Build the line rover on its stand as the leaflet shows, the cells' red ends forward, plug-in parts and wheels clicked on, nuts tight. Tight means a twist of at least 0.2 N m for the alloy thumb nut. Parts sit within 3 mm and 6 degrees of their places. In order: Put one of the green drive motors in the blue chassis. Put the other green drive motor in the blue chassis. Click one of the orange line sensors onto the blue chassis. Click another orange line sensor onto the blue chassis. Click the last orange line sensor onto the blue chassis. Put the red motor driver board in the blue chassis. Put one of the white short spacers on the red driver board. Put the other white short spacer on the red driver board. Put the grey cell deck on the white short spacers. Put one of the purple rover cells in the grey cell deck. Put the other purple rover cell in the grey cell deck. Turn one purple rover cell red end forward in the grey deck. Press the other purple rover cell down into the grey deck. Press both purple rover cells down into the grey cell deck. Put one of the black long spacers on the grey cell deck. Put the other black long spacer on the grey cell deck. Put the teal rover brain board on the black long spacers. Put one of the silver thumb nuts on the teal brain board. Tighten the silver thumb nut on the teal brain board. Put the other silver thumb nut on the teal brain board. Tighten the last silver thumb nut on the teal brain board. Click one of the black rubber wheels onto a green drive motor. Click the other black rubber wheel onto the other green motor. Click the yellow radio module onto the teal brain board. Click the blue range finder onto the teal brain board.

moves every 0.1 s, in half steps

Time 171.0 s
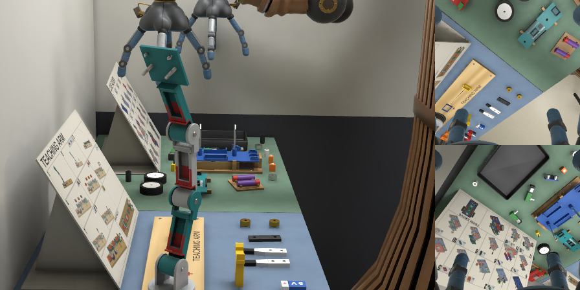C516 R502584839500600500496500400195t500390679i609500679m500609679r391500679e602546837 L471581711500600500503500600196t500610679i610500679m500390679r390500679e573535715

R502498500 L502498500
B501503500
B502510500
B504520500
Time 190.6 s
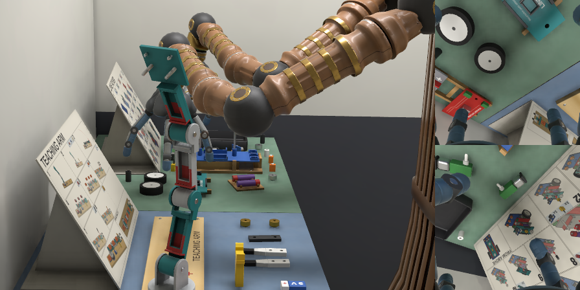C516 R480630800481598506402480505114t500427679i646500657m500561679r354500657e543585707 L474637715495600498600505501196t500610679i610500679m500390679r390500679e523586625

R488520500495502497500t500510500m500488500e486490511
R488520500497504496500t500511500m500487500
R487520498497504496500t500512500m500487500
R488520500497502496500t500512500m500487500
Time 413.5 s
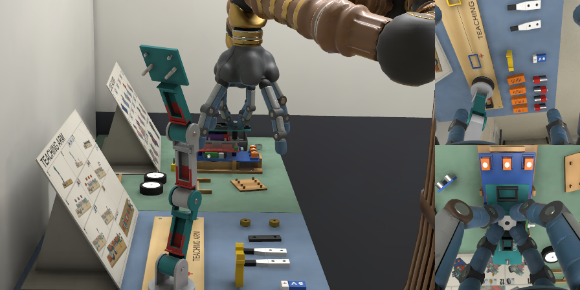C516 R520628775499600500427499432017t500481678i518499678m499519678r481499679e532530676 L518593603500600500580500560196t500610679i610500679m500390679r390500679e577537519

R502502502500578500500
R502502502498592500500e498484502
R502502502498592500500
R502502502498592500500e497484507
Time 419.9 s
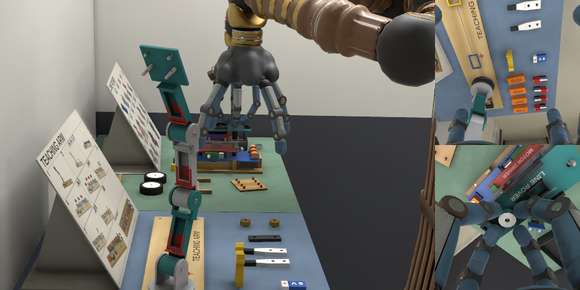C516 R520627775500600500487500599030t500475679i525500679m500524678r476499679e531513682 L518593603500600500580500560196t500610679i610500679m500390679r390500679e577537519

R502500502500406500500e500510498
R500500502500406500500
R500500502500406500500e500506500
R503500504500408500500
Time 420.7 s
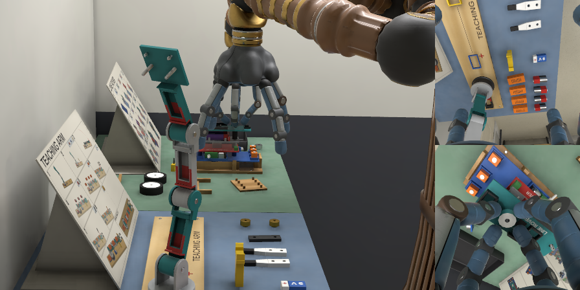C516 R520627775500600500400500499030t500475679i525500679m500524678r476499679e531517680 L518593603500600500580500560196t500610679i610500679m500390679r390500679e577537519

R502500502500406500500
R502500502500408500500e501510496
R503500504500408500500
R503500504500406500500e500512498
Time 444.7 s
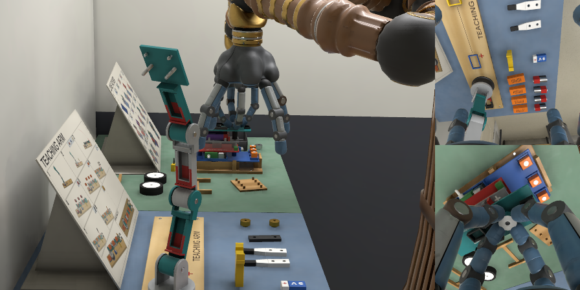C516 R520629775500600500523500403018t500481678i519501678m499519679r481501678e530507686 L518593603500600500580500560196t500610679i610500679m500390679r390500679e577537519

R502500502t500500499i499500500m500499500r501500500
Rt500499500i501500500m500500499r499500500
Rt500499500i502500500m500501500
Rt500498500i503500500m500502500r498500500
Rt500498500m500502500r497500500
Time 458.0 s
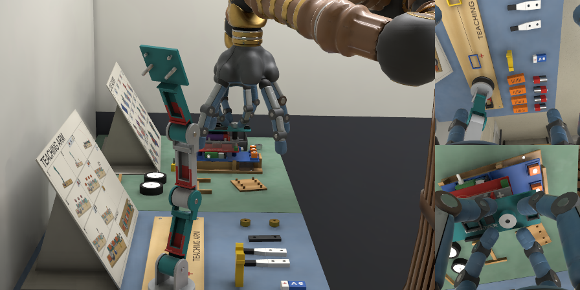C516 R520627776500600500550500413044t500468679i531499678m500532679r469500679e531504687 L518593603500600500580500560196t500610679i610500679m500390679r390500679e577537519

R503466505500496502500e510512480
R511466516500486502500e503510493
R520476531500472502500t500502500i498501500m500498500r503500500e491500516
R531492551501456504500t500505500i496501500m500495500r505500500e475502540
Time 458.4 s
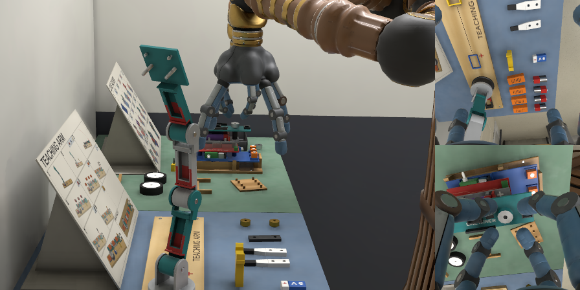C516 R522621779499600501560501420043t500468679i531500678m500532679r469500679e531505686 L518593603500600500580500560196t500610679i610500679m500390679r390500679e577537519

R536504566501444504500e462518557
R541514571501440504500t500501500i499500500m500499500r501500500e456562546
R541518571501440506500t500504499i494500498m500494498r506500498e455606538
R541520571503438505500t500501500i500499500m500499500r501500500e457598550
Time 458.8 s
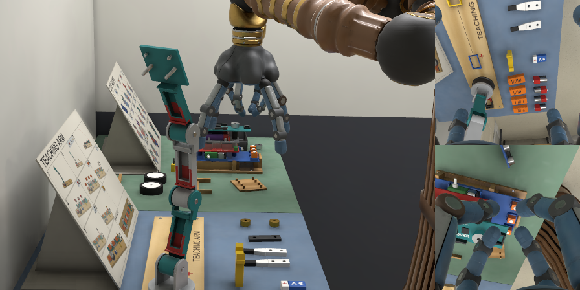C516 R530623793495600500588504453035t500473679i528500678m500527678r473500679e522517697 L518593604500600500580500560196t500610679i610500679m500390679r390500679e577537519

R543522571506436507500t500503499i496500499m500495498r505500498
R543524573506434507500t500499501i501500501m500501501r499500501
R544524575505434505500i500500501
R544522575505436505500r498500501
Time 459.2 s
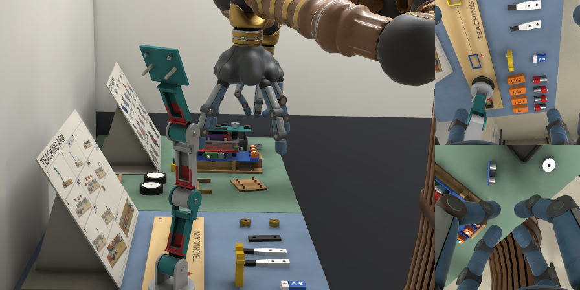C516 R540628809491600500600509502032t500474679i526500678m500525678r475500678e514531715 L518593603500600500580500560196t500610679i610500679m500390679r390500679e577537519

R543522573507436507500e479548586
R541524571509436506500e485546587
R540526567507440507500e488552584
R534526556507450505500
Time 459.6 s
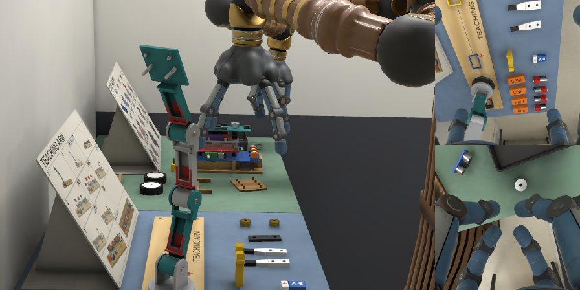C516 R548634824487599500587511549033t500473679i526500679m500526679r474500679e511542735 L518593603500600500580500560196t500610679i610500679m500390679r390500679e577538519

R527528543507462503500
R515530525504480501500
R502534510502492502500
R493536504
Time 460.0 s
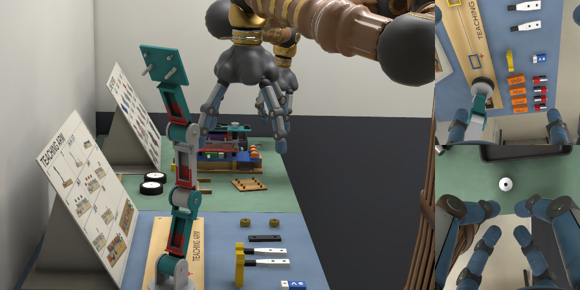C516 R551641830485599501576511565033t500473679i526500679m500526679r474500679e511550742 L518593604500600500580500560196t500610679i610500679m500390679r390500679e577538519

R492536502
R494522501
R498508500
hold
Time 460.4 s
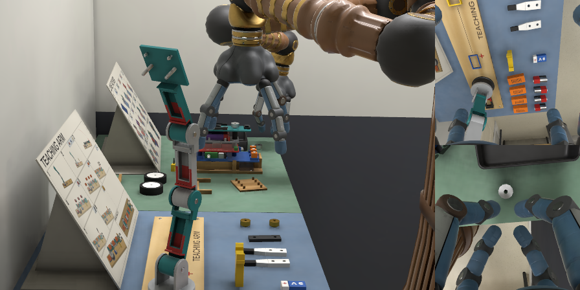C516 R550646830485599501576511565033t500473679i526500679m500526679r474500679e511553742 L518593603500600500580500560196t500610679i610500679m500390679r390500679e577537519

hold
R496514501
R488530500e505510493
R482540500e507514493
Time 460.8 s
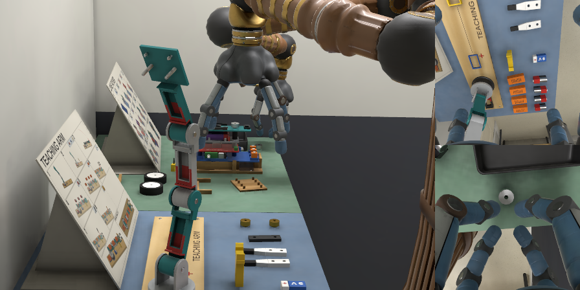C516 R548650830485599501576511565033t500473679i526500679m500526679r474500679e512555741 L518593603500600500580500560196t500610679i610500679m500390679r390500679e577537519

R480542500e504514491
R484538499
R486530501
R490524500
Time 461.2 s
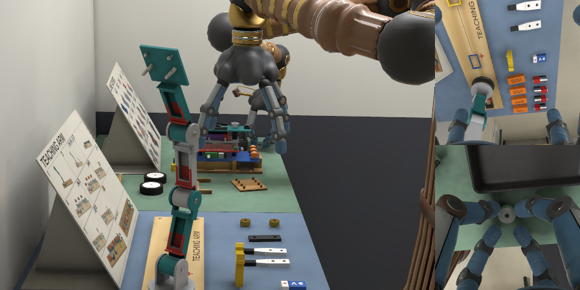C516 R544658830485599501576511565033t500473679i526500679m500526679r474500679e513558740 L518593603500600500580500560196t500610679i610500679m500390679r390500679e577537519

R494518501
R496508503
hold
hold
Rt500504500i497500500m500497500r502500500
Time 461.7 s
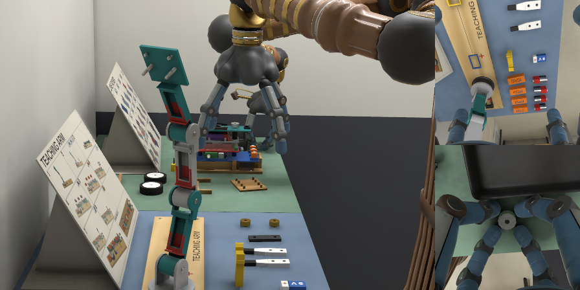C516 R543660830485599501576511565033t500473679i526500679m500526679r474500679e513559740 L518593603500600500580500560196t500610679i610500679m500390679r390500679e577537519

Rt500506500i495500500m500495500r505500500
Rt500506500i495500500m500495500
Rt500506500i495500500m500495500r505500500
Rt500506500i495500500m500495500r505500500
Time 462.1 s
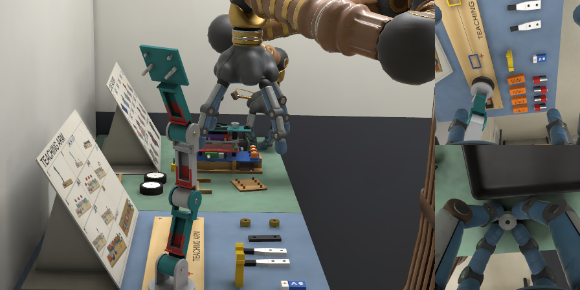C516 R543660830485599501576511565022t500480680i521500679m500522679r478500679e513559740 L518593603500600500580500560196t500610679i610500679m500390679r390500679e577537519

Rt500501499i494500500m500499500r502500500
Rt500505497i495500497m500494497r505500497
R502502502t500509494i489500493m500487493r511500493
Rt500514493i483500489m500481489r518500490
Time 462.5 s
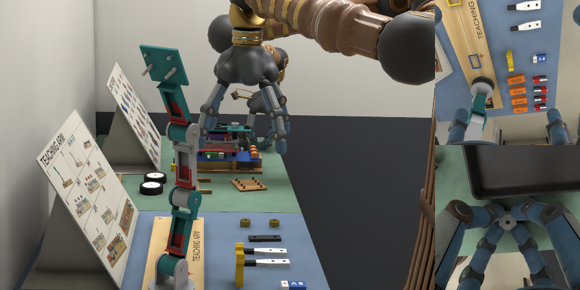C516 R543660830485599501576511565019t500481679i519500679m499520679r480500679e513559740 L518593603500600500580500560196t500610679i610500679m500390679r390500679e577537519

Rt500513493r518500490
Ri484499491m501482490
Rm502482490r517501491
hold
Ri485498492
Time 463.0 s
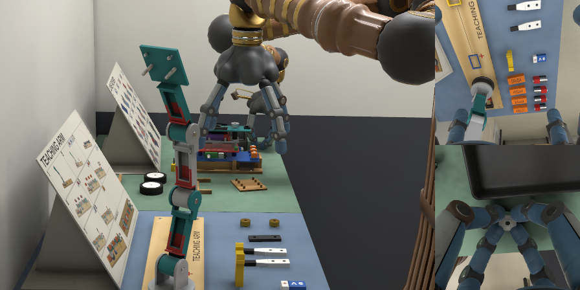C516 R543660830485599501576511565018t500482679i518501678m499520679r480499678e513559740 L518593603500600500580500560196t500610679i610500679m500390679r390500679e577537519

hold
R502496502
R511480502
R518464500m502482490r517502491
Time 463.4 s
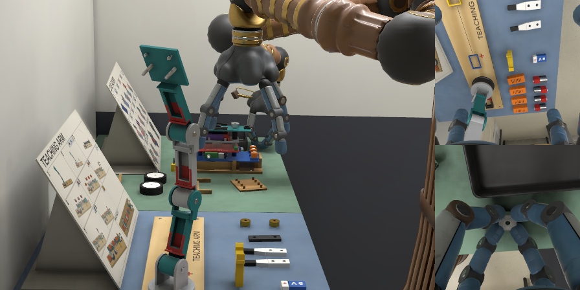C516 R544658830485599501576511565018t500482679i518501678m499520679r481499678e513559740 L518593603500600500580500560196t500610679i610500679m500390679r390500679e577537519

R517454493500492500500
R507452484502480498500
R488448472503462495500e500482451
R469448457505446495500
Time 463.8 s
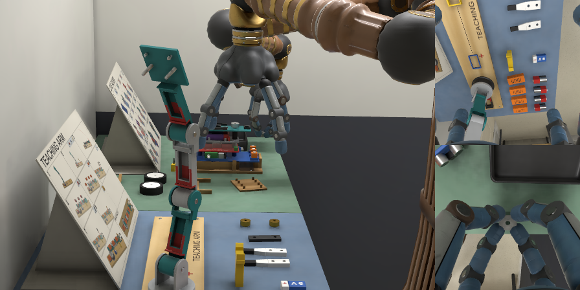C516 R544647827487599501564508576018t500482679i519501678m499520679r481500678e512555734 L518593604500600500580500560196t500610679i610500679m500390679r390500679e577537519

R457452449505436495500
R452456446505434495500i485497491r517502490
R450458447505434495500e519494421
R451460449503432495500
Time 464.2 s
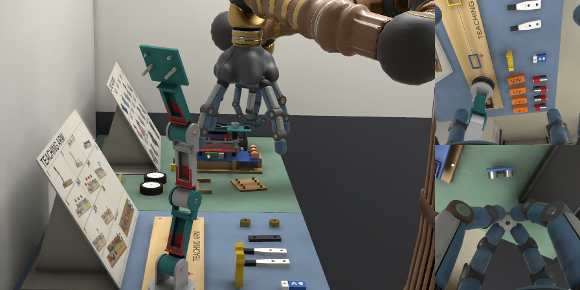C516 R533637815491600500520502598018t500482679i519500678m500520679r481500678e515554715 L518593603500600500580500560196t500610679i610500679m500390679r390500679e577537519

R451464451503432495500
R451466449501434496500
R449468447502434498500e523496442
R449472449502432498500e522494449
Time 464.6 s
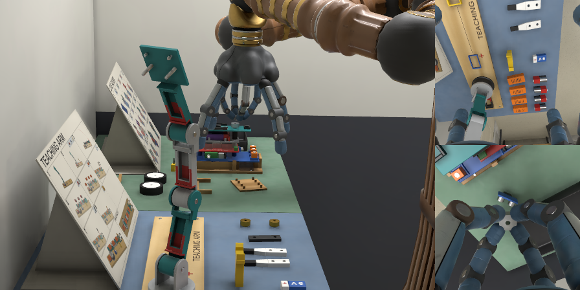C516 R522629803495600499468500595018t500482679i519500678m500520679r481500678e520554701 L518593603500600500580500560196t500610679i610500679m500390679r390500679e577537519

R451474449499432496500e521500455
R451476449499434496500e521500461
R451478449500434498500e521498461
R449480449498434498500e519496463
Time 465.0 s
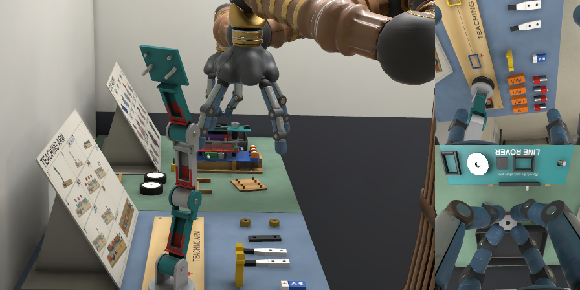C516 R510624791499600497425501566018t500482679i519500678m500520679r481500678e525554691 L518593603500600500580500560196t500610679i610500679m500390679r390500679e577537519

R451482449497434496500e518496468
R451484449497434496500
R454492452496438499500
R459498459496444499500
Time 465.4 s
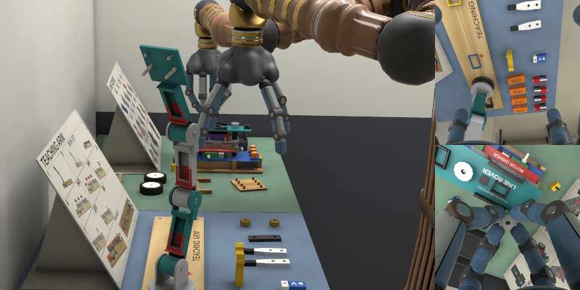C516 R499620780503600496402504521018t500482679i519500678m500520679r481500678e529554684 L518593603500600500580500560196t500610679i610500679m500390679r390500679e577537519

R472508471496462501500
R487516484498480500500
R497512496498492500500
hold
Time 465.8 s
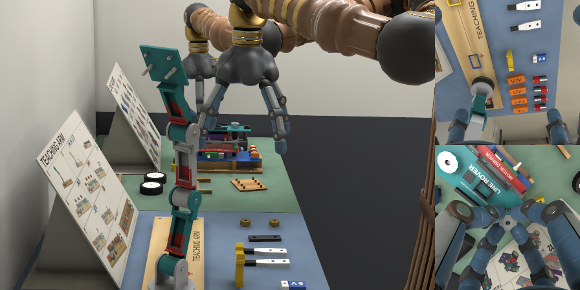C516 R494623775505600495400505501018t500482679i519500678m500520679r481500678e530556683 L518593603500600500580500560196t500610679i610500679m500390679r390500679e577537519

R502500502
hold
R502500502t500511494i485498492m501481489
R502506502
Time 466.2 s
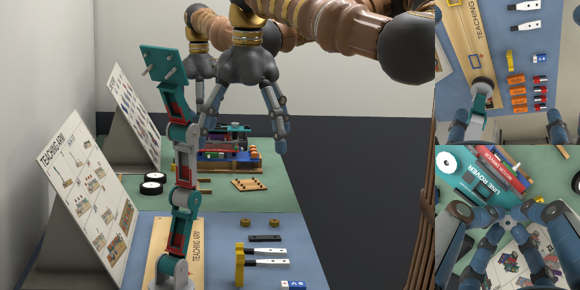C516 R494623775504600495400504501018t500482679i519500678m500520679r481500678e530556683 L518593603500600500580500560196t500610679i610500679m500390679r390500679e577537519

R504512501500500502500
R505512503
R503508504e498498502
R502508502
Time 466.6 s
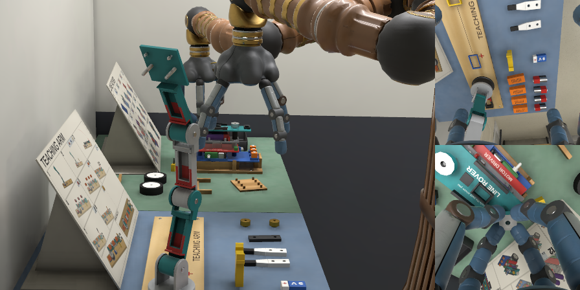C516 R494626775504600495400504501018t500482679i519500678m500520679r481500678e531557683 L518593603500600500580500560196t500610679i610500679m500390679r390500679e577537519

R502510502
R502512502
R500508502
R502504502
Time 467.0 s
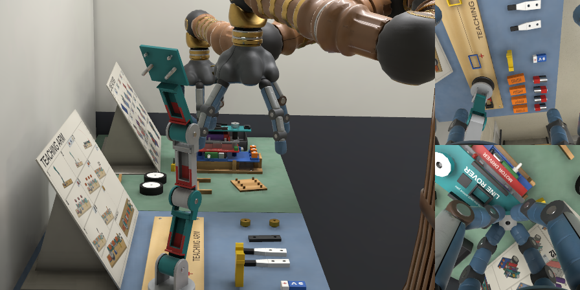C516 R494628775504600495400504501018t500482679i519500678m500520679r481500678e531558683 L518593603500600500580500560196t500610679i610500679m500390679r390500679e577537519

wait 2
Rt500506497i492499496m500490495r508500496
Rt500500501i499500500m500499500r501500500
Rt500499500i501500500m500501500r499500500
Rt500498500i502500500m500501500r499500500
Rt500498499i502500499m500502499r498500499
Rt500497499i503500499m500502499r497500499
Ri503500500m500503500r496500500
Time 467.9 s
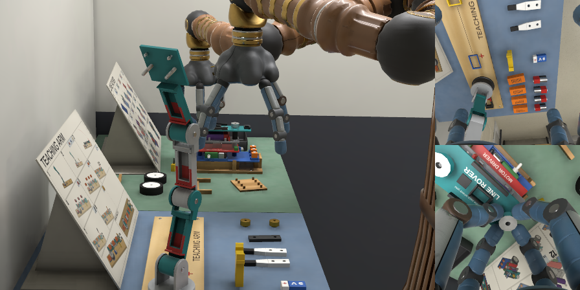C516 R494628775504600495400504501024t500479679i522500678m500523678r478500678e531558683 L518593603500600500580500560196t500610679i610500679m500390679r390500679e577537519

Rt500497500i502500500r498500500
R502494502502500502500i501500501r499500501
R500484502507500507500i501500501
R502484500508478509500
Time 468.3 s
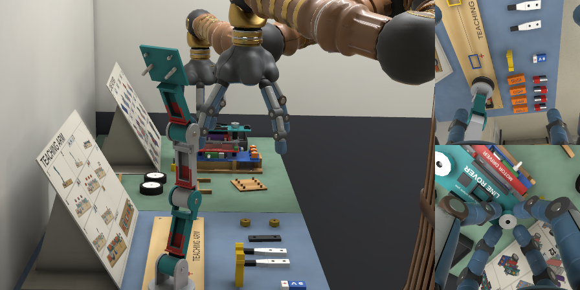C516 R494627775501600498400501501029t500476679i524500679m500525679r476500679e532558681 L518593603500600500580500560196t500610679i610500679m500390679r390500679e577537519

R504496499505440505500e513520491
R502504502502414502500
R501504504500408500500e505528505
R501502504500408498500
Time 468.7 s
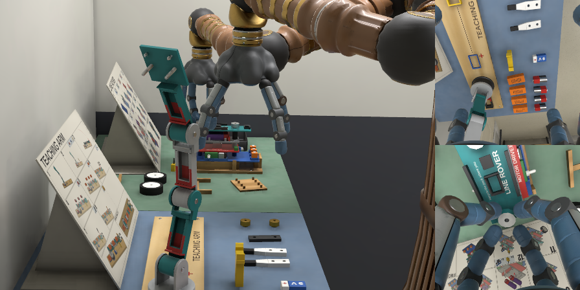C516 R494626775500600500416500447029t500476679i524500679m500525679r476500679e534563680 L518593603500600500580500560196t500610679i610500679m500390679r390500679e577537519

R503500504500406500500e504526507
R504500501500404500500
R502498502500404500500e507532507
R502500502500404500500
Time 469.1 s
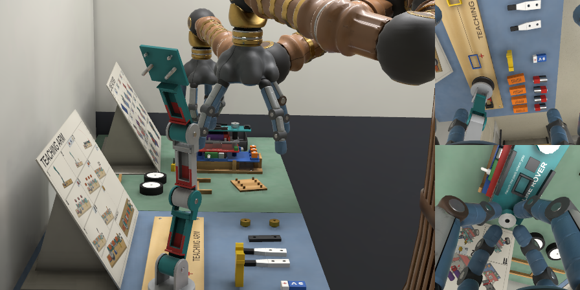C516 R494626775500600500473500404029t500476679i524500679m500525679r476500679e536570681 L518593603500600500580500560196t500610679i610500679m500390679r390500679e577537519

R502504502498426500500e504522507
R502510502498464500500
R500508502
R502504502
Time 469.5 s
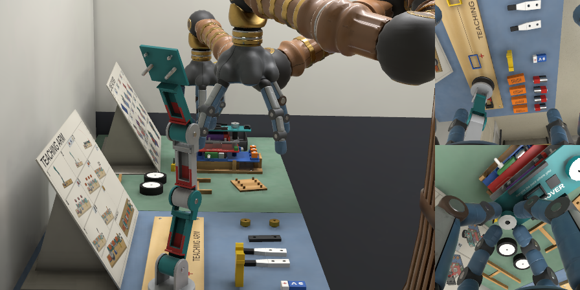C516 R494628775500600500508500400029t500476679i524500679m500525679r476500679e537574682 L518593603500600500580500560196t500610679i610500679m500390679r390500679e577537519

Rt500504500i495500500m500495500r505500500
hold
Rt500505500i495500500m500495500r505500500
R503500504t500502500i494500500m500494500r505500500
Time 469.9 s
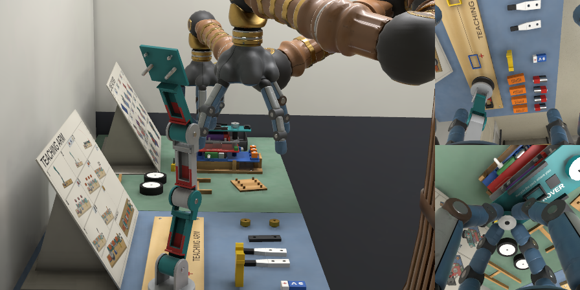C516 R494628775500600500508500400021t500479679i521500679m500520679r480500679e537574682 L518593603500600500580500560196t500610679i610500679m500390679r390500679e577537519

Rt500499500i499500500m500494500r501500500
Rt500503498i495500497m500495497r505500497
Rt500508496i489500493m500489493r512500493
Rt500513494i482500490m500484490r518500490
